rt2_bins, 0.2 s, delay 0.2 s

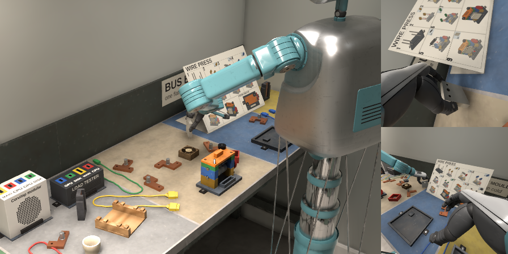R 333 -174 192, -29 50 -82, 87 50 0, 72, tips 15 3 124, 24 90 126, 7 90 125. L 502 286 61, 35 28 -89, -91 33 -25, 37, tips 15 -11 124, 15 -82 125, 6 -44 69. Base. Camera -1145 1330 1002, 76 -48 -44, -53 -85 1

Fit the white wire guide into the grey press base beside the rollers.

0 128 128 128 128 128 128 62 128 128 128 128 128 128 128 128 128 127 128 145 128 128 128 196 128 128 128 128 128 128 128 128 126 128 128 128
